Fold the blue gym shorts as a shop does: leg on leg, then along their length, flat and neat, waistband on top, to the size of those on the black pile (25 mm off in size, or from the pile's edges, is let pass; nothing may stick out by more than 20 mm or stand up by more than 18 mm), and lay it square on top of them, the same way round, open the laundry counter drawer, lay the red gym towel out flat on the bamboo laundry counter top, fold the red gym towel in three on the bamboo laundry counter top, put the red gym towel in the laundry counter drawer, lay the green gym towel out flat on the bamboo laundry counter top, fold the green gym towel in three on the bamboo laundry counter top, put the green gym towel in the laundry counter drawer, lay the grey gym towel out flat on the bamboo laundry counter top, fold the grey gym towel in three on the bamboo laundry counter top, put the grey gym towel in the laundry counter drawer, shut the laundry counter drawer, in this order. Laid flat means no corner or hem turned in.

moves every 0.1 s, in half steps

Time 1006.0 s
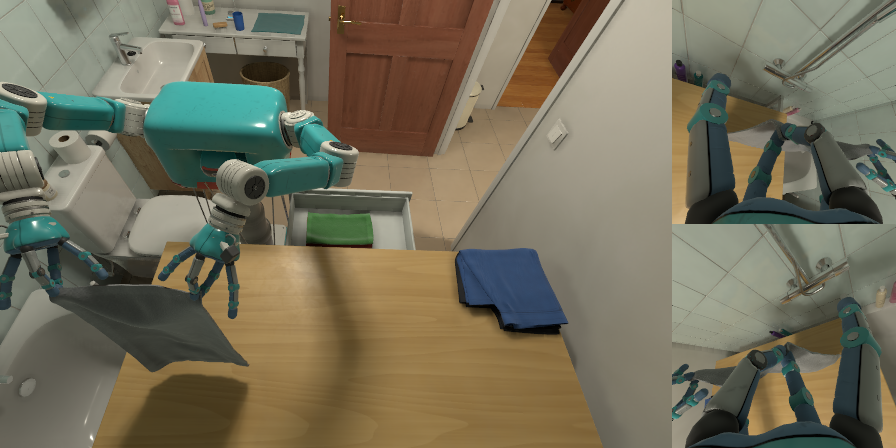C555 R383638310532557425478582553000t500495625i575500622m500503627r424500622e324621409 L443638308463557427475418449000t500504622i575500622m500496624r425500622e505641395

hold
hold
hold
hold
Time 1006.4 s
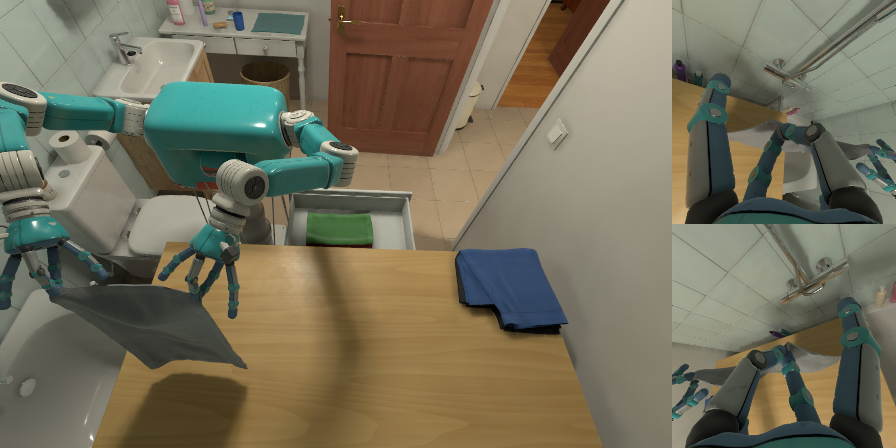C555 R383638310532557425478582553000t500495625i575500622m500503627r424500622e324621409 L443638308463557427475418449000t500504622i575500622m500496624r425500622e505641395

hold
hold
hold
hold
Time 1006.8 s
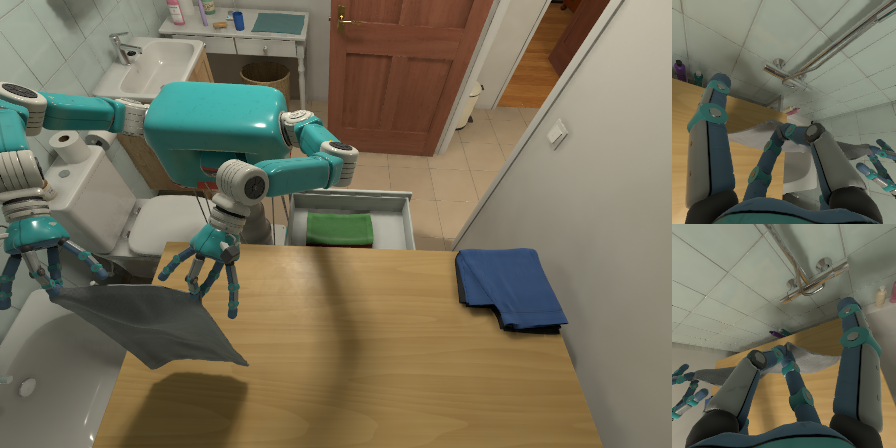C555 R383638310532557425478582553000t500495625i575500622m500503627r424500622e324621409 L443638308463557427475418449000t500504622i575500622m500496624r425500622e505641395

hold
hold
hold
hold
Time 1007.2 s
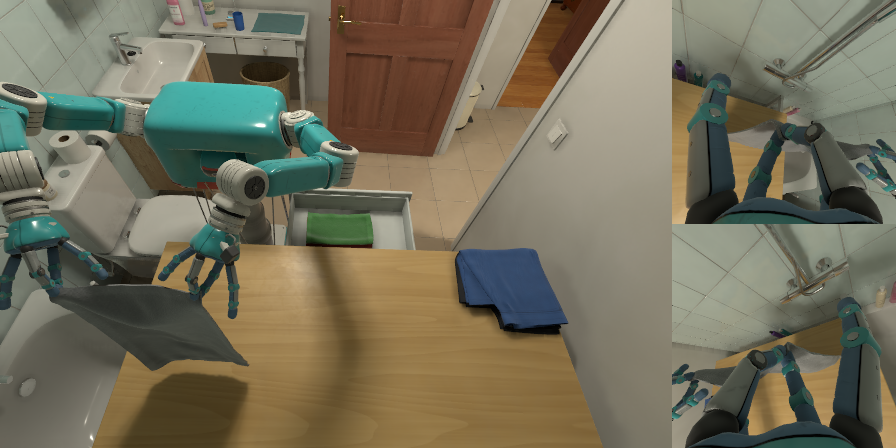C555 R383638310532557425478582553000t500495625i575500622m500503627r424500622e324621409 L443638308463557427475418449000t500504622i575500622m500496624r425500622e505641395

hold
hold
hold
hold
R500498486494502498500 L500498486494498502500
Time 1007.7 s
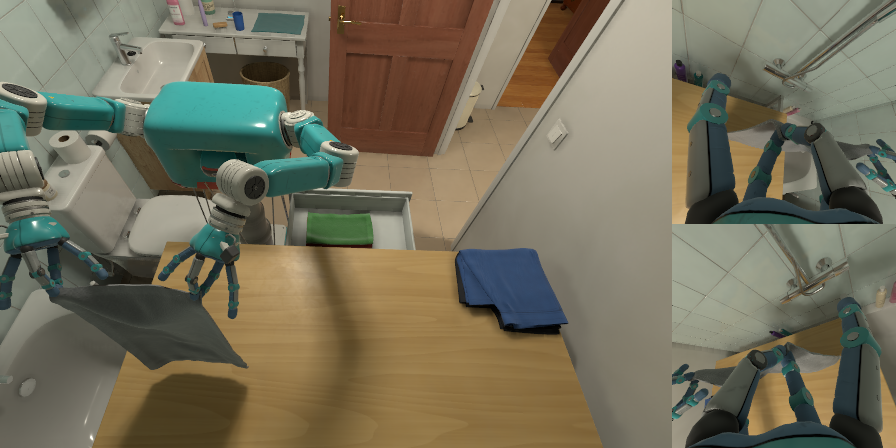C555 R383638310532557425478582553000t500495625i575500622m500503627r424500622e324621409 L443638308463557427475418449000t500504622i575500622m500496624r425500622e505641395

R499498470490506498500 L499498470490494504500
R499500462488508496500 L501502462488492504500
R499500462486508496500 L501502462486492504500
R497500464484508496500 L501502464486492504500
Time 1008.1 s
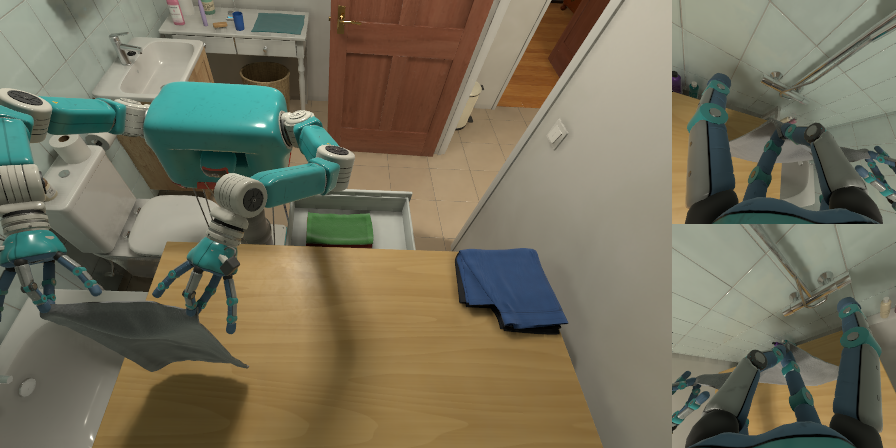C555 R382638302530550418483587547000t500495625i575500622m500503627r424500622e327623406 L443638300465549420480413455000t500504621i575500622m500496624r425500622e503643393

R499502466486508494500 L499502466486490506500
R499506466488508494500e522510489 L501506466488492504500
R499512468490506498500e522512487 L501512468490494504500
R497522472e516520484 L501526472
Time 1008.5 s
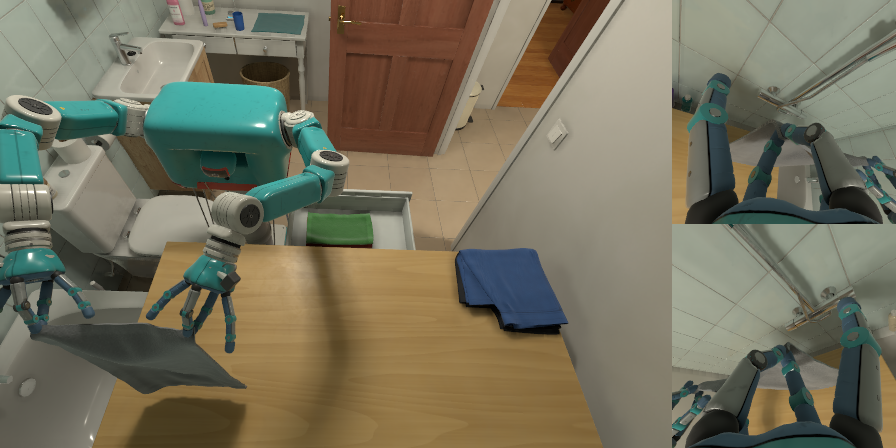C555 R382640294526541413488591539000t500495625i575500622m500503627r424500622e332626403 L443640292468541415486409461000t500504621i575500622m500496624r425500622e500646391

R495536478e508524484 L501536478500498500500
R498540496506500502500e500514490 L500538496506500498500
R500536516512500502500e494500500 L500536516510500496500
R501534534514500504500 L505536534514500494500
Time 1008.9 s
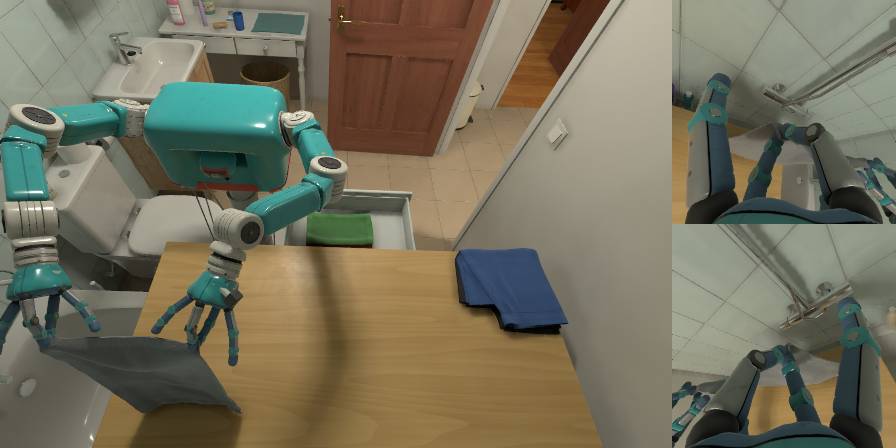C555 R382649292526545414487589543000t500495625i575500622m500503627r424500622e332629401 L443649290470545416485411458000t500504621i575500622m500496624r425500622e500649390

R501536544514500506500 L503536544516500494500
R499536542514500504500 L501536542516500496500
R499538540514500504500 L501538540514500496500
R501538540514500506500 L503538540514500496500
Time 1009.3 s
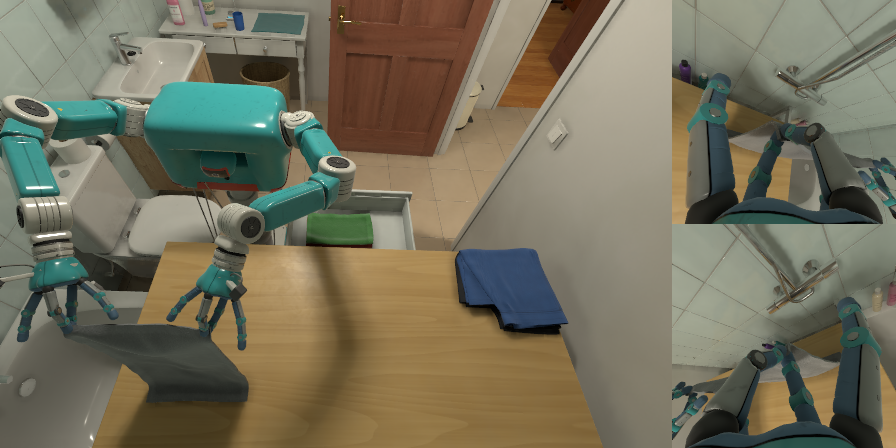C555 R381658300524555420484584552000t500495625i575500622m500503627r424500622e328626404 L444658299472555422481417448000t500504621i575500622m500496624r425500622e506651392

R503536542514498504500 L501538542514502496500
R501536544514498504500e488488510 L501538544512502496500
R499538544514500504500e492486512 L501538544512502494500
R501538544514498504500 L503538544514502494500
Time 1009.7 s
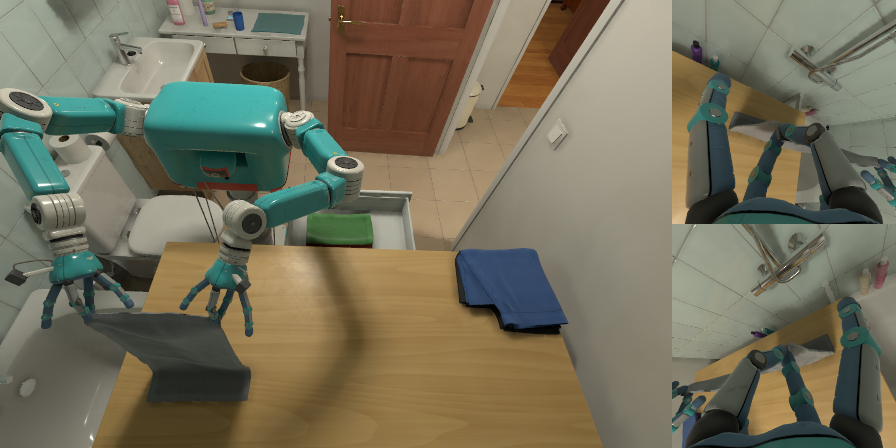C555 R381668309523563426481577561000t500495624i575500622m500503627r424500622e326623406 L444668308473563427477423441000t500504621i575500622m500496624r425500622e511652393

R503538546514498504500 L501540544514500496500
R501540544514498506500 L501540544514500496500
R501542544514498506500 L501540544514502496500e516502508
R501542544512496504500 L501540544512504496500
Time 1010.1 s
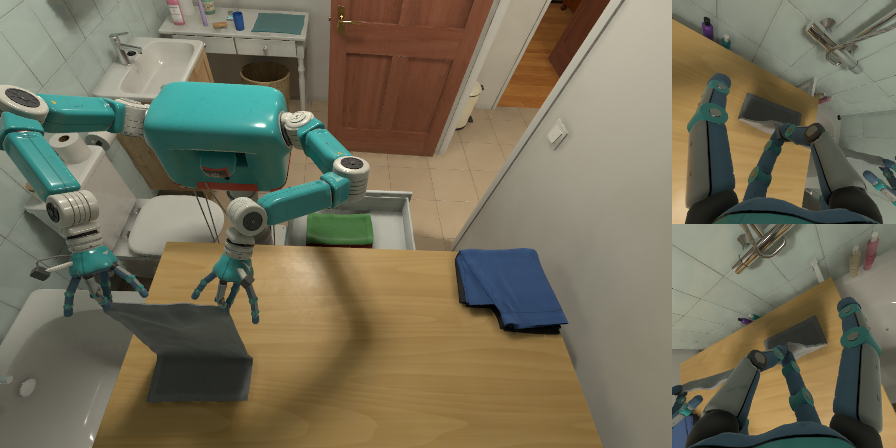C555 R382677319521572434478570568000t500495624i575500622m500503627r424500622e323622408 L445677317475571435475430433000t500504621i575500622m500496624r425500622e515654395

R501542544510496504500e494494506 L499542544510506494500
R501544544510494504500e496494506 L501544542510506496500
R503544544510494504500 L503544542510506496500
R501544544510494504500 L501546544510506496500
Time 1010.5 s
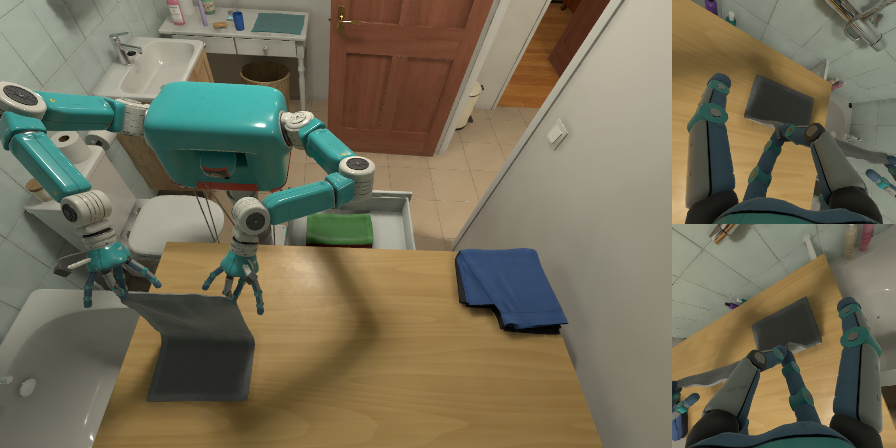C555 R382688328522577440473564572000t500495624i575500622m500503627r424500622e322622409 L445688327475577441469436430000t500503621i575500622m500496624r425500622e519656396

R501544544510494504500 L501546544510506496500
R501544542510494504500 L501544542510506496500
R501542540508494504500 L501540540510506496500
R501526526506496504500 L501524526
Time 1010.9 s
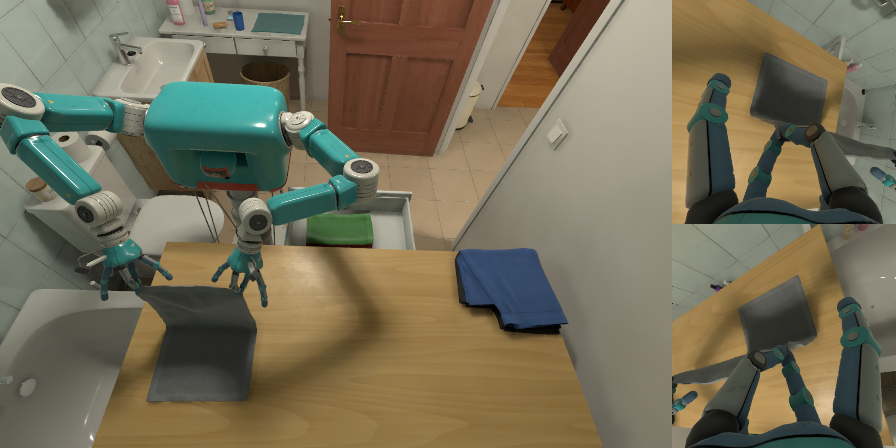C555 R382697336522581446469558575000t500495624i575500622m500503627r424500622e321622409 L445697335475581447464442427000t500503621i575500622m500496624r425500622e522659398

L500506510
L500498502502500500500
hold
hold
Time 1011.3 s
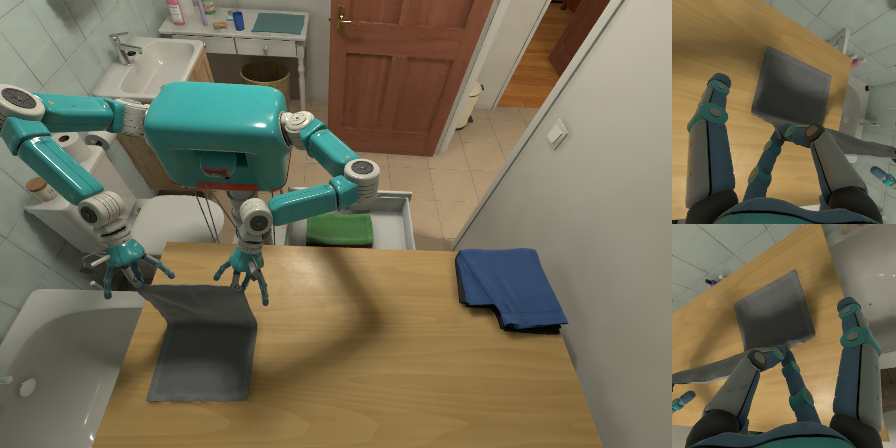C555 R382699338521582448467557576000t500495624i575500622m500503627r424500622e321623408 L445699337475583449463444426000t500504621i575500622m500496624r425500622e523660398

hold
hold
hold
R503518520504498500500e506496500 L501518520502502498500
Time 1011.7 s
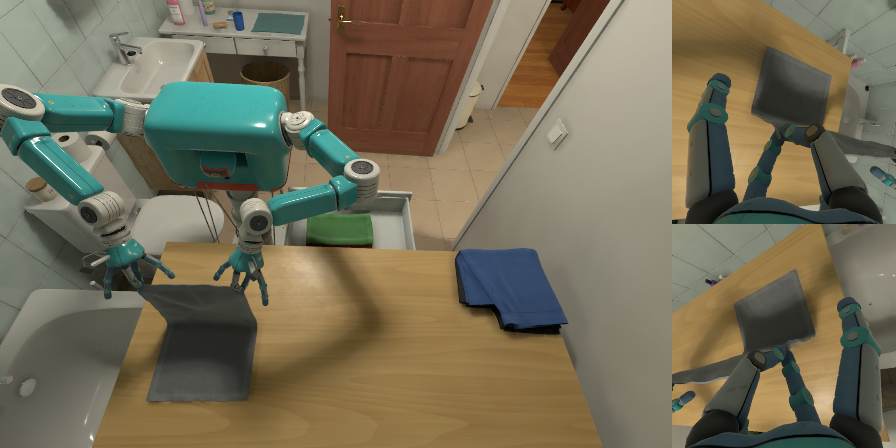C555 R382699338521582448467557576000t500495624i575500622m500503627r424500622e321623408 L445699337475583449463444426000t500504621i575500622m500496624r425500622e523659398

R505538538508498502500 L499538536506504496500
R505542546510496504500 L501544542508504496500
R503544544510494504500 L501544544508506496500
R501544544510494504500 L501544544510506494500
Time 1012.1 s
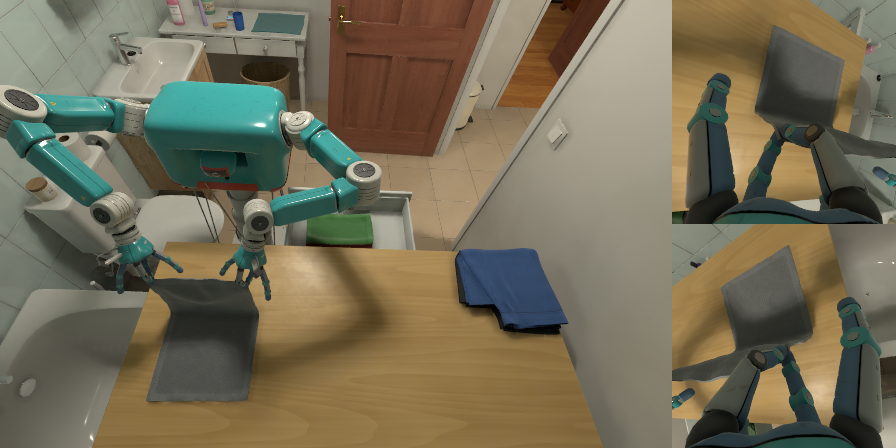C555 R383709347521586454464551578000t500495624i575500622m500503627r424500622e322623407 L445709345476586455459449425000t500504621i575500622m500496624r425500622e525663399

R501542544510494504500 L501542544510506494500
R501540544508494504500 L501542544510506496500
R501540544508494504500e514504494 L501542544508506496500
R503542544508494504500 L501540544508506494500e506512502
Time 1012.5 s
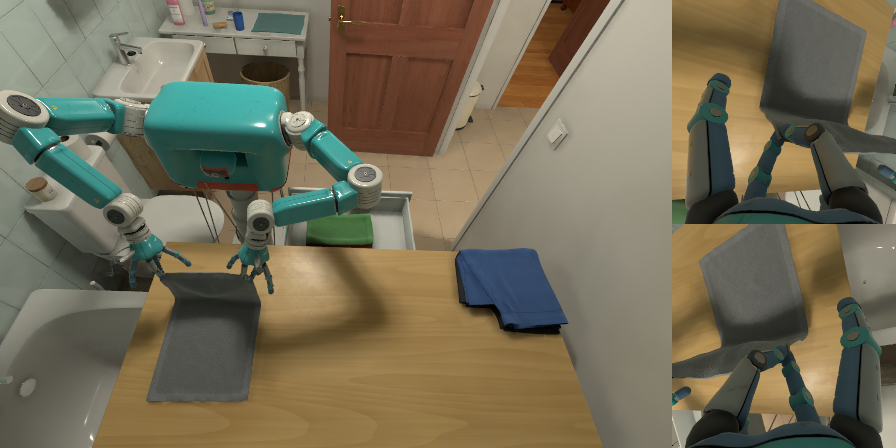C555 R383719356521590461459544580000t500495624i575500622m500503627r424500622e323625406 L445719354478590461454455423000t500503621i575500622m500496624r425500622e526666399

R503540544508494506500 L501540542508506494500e502508500
R501538542508494506500t500529476 L501538540508506496500
R501538542508494504500 L499538542508506496500
R503536542508494504500 L501538544508506496500
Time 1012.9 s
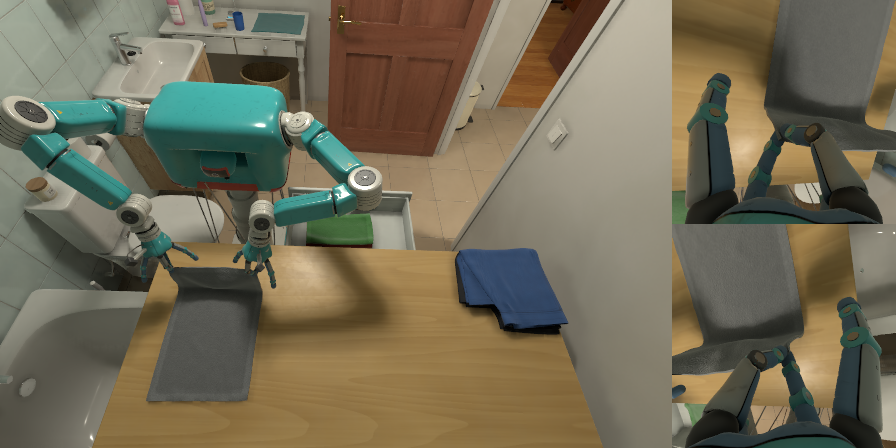C555 R383728365519593467454538580000t500496624i575500622m500503627r424500622e326627403 L446728363480592468449462423000t500503621i575500622m500496624r425500622e526669399

R503536542506494504500 L501536542508506494500
R501536542506494504500 L501536540508506494500
R501532540508494504500 L501534540508506496500
R501532540508494504500 L501532540506506496500
